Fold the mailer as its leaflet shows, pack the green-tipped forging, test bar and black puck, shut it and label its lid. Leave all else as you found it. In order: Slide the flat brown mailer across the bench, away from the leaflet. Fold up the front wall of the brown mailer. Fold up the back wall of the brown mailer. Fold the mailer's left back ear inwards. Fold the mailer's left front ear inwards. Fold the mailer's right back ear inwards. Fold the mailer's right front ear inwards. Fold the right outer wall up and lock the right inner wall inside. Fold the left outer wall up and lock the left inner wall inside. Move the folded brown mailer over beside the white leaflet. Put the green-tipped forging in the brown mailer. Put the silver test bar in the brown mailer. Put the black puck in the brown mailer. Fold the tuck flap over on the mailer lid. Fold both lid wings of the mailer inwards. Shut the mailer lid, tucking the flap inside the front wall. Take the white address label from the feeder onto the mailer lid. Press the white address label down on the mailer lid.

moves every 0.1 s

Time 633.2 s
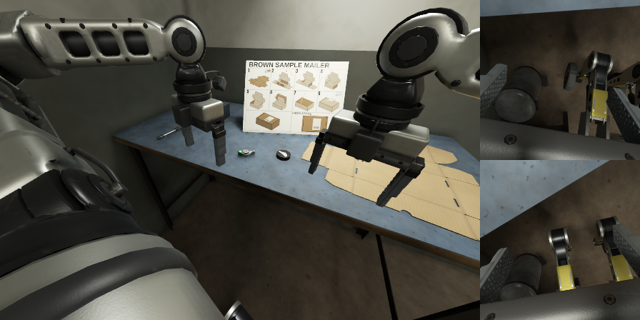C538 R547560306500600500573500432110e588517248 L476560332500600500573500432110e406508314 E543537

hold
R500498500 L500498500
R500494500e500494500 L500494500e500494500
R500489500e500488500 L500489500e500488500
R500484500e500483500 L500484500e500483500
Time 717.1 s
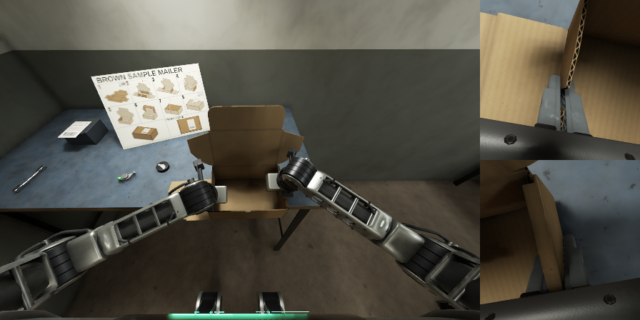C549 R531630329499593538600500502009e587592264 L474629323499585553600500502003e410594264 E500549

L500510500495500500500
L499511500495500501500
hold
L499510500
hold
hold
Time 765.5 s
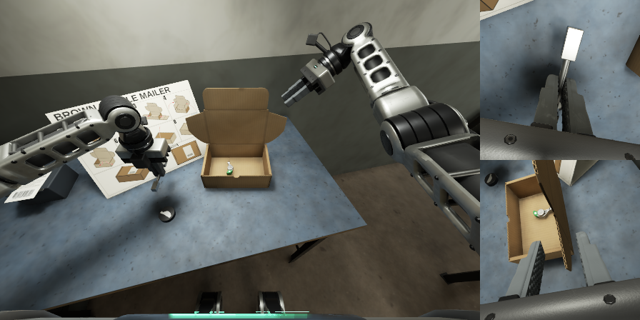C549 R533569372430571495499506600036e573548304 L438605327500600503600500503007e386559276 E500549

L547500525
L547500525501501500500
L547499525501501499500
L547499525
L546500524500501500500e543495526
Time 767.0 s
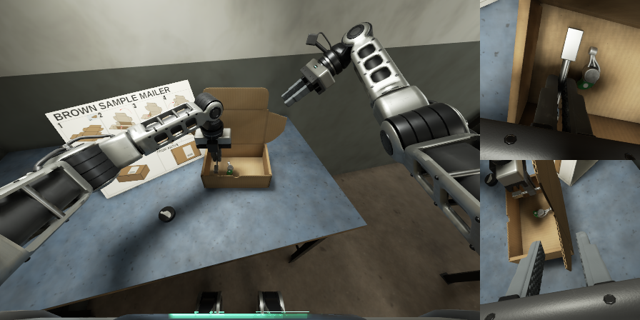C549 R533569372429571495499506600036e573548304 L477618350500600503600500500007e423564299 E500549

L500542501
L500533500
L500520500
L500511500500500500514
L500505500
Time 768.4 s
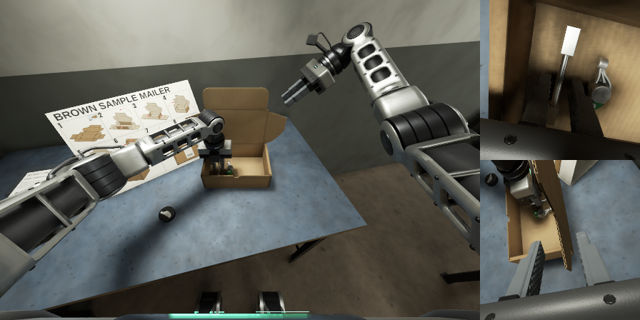C549 R533569372429571495499506600036e573548304 L476626350500600503600500500021e425569297 E500549

L499454497e490481507
L494456490e485484503
L488465481500500500505
L480480470
L474495462499499500511
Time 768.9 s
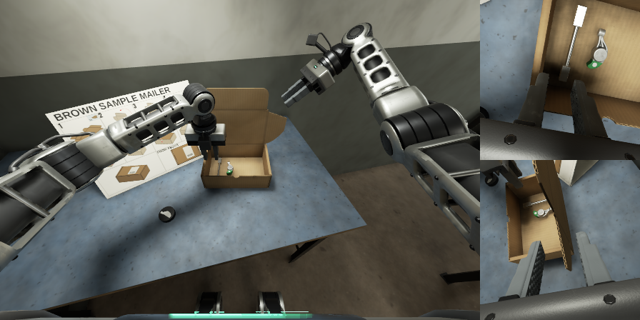C549 R533569372429571495499506600036e573548304 L471606342500600504600500500026e414563297 E500549

L472502458
L472502457499500500510
L472502457500500500500
L471503458500500500510
L471503458
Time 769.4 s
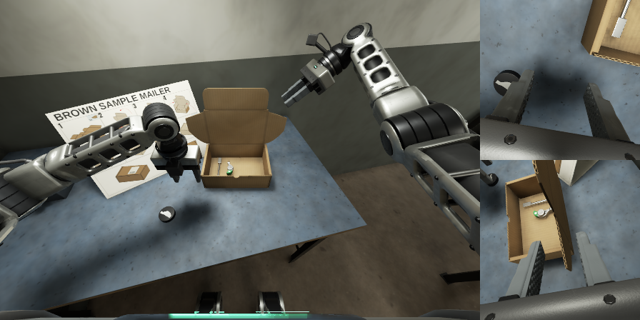C549 R533569372429571495499506600036e573548304 L456607319500600504600500500056e394565282 E500549

L472503458499500500510
L472502458499499500500e466485464
L472502459499499500510
L476502465
L482501473499500500506
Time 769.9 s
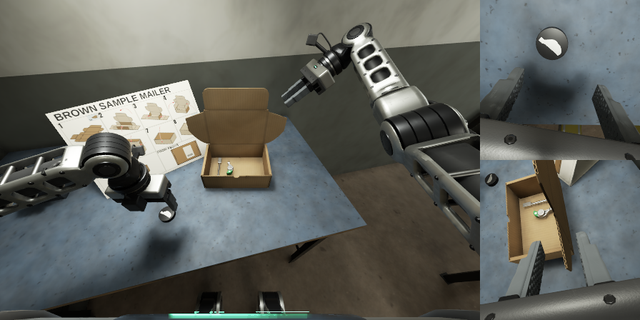C549 R533569372429571495499506600036e573548304 L441608297500600504600500501076e377557262 E500549

L491500485
L497500495
hold
hold
hold
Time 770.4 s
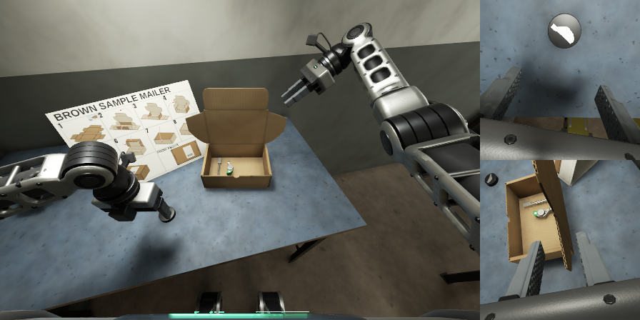C549 R533569372429571495499506600036e573548304 L439608293500600503600500501082e375555258 E500549

L500510508
L500521516
L500531521
L499536523
L499539517
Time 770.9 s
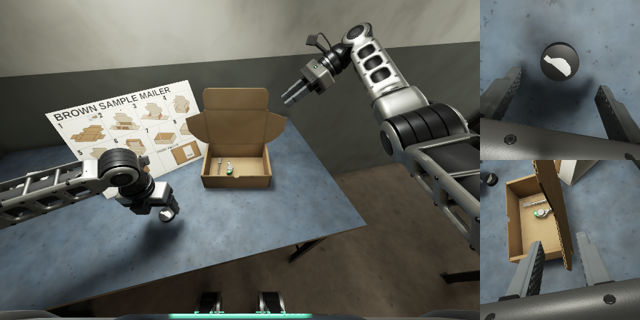C549 R533569372429571495499506600036e573548304 L438622303500600503600500501082e378561261 E500549

L499537509
L500527503
L500515501501500500500
hold
L500501500
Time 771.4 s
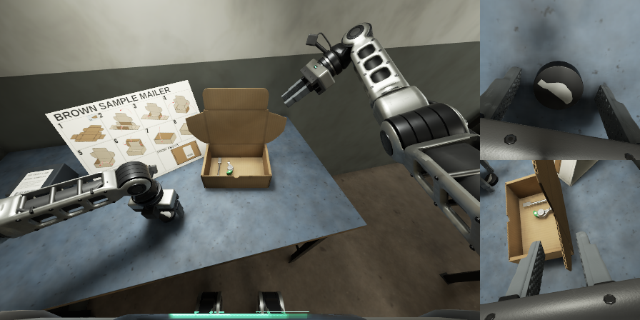C549 R533569372429571495499506600036e573548304 L438633304500600503600500501082e380566261 E500549

hold
L500500499500500500460
L500500499500500500460
L500500500500500500460
L500500500500500500460
L500500500500500500490
L500500500500500500490
L500500500500500500490
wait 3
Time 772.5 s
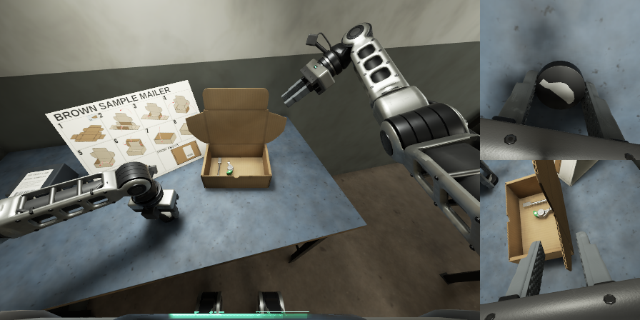C549 R533569372429571495499506600036e573548304 L438633304500600504600500501048e380566261 E500549

L500487500
L500473500
L500460501
L501453501
L508453506
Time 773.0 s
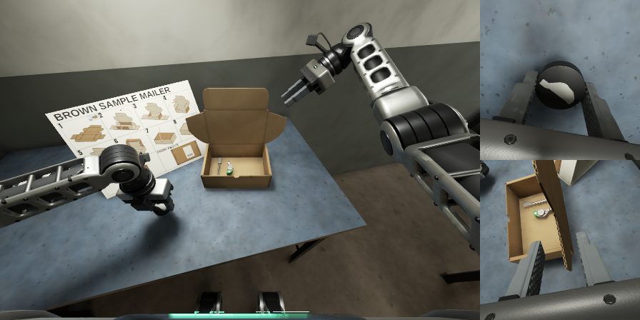C549 R533569372429571495499506600036e573548304 L438617304500600504600500501048e378560262 E500549

L517460511e511495525
L529476519
L538492526
L542500529
L543500529
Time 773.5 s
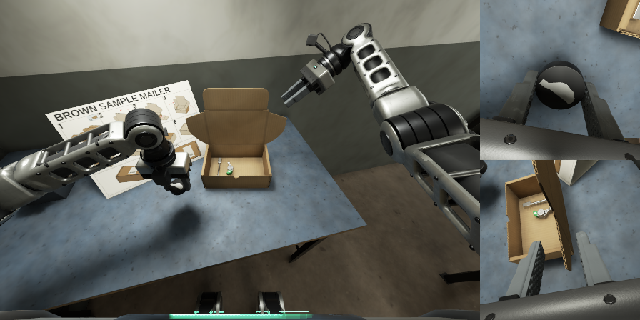C549 R533570372429571495499506600036e573548304 L454606315500600503600500501048e392564280 E500549

L543500528
L543500529
L543500529
L542500529
L542500528501501499500
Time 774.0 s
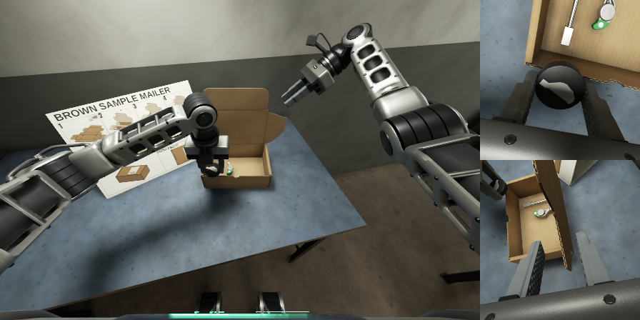C549 R533570372430571495499506600036e573548304 L478606331499600503600501501048e416566296 E500549

L542500529
L542500529
L541500528
L536500524
L527500519
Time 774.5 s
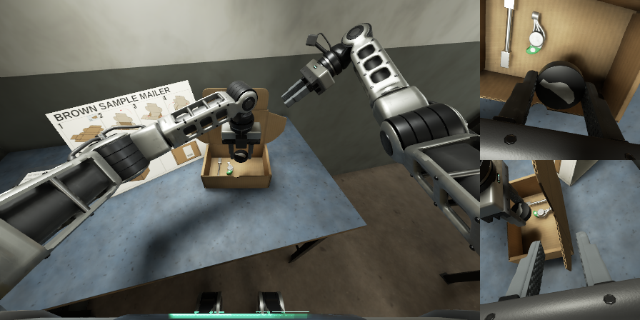C549 R533570372429571495499506600036e573548304 L500606345500600503600500500048e441561303 E500549

L514500511
L504500504500500500500
hold
hold
L500512503
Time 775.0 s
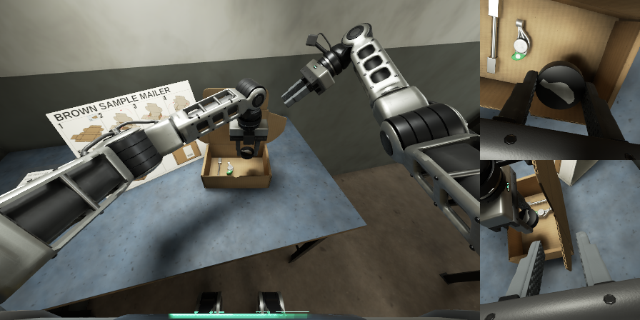C549 R533570372429571495499506600036e573548304 L504606348500600503600500500048e446559304 E500549

L500526505
L500539505e505511495
L500546503e506513494
L500542502
L500533500
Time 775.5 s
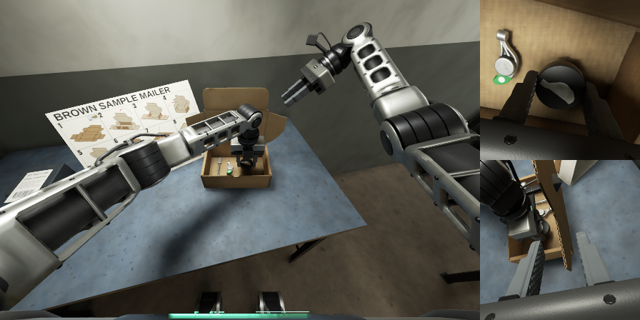C549 R533569371429571495499506600036e573548304 L504625350500600503600500500048e450565301 E500549

L500521500
L500512500500500500514
hold
L500501500
hold
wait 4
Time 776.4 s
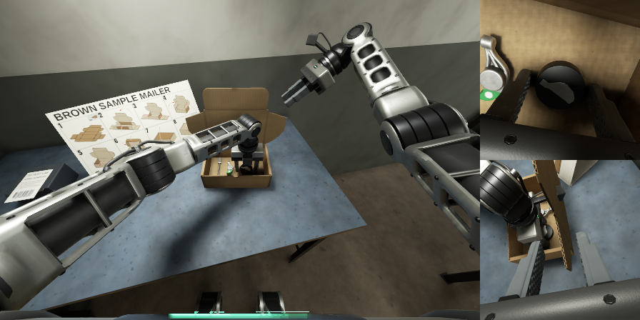C549 R533569372429571495499506600036e573548304 L504632350500600503600500500062e452567300 E500549

L500486499
L500470499
L500457499
L498450498500500499500
L491448499501502497500
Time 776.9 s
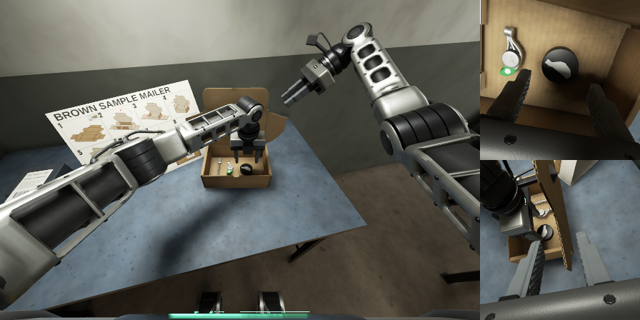C549 R533569372429571495499506600036e573548304 L503615350501600504600499500062e447562302 E500549

L482451502501503495493e470483507
L472457504501505491500
L465461506502506489488
L462464506502506488500
L462464506502506488488
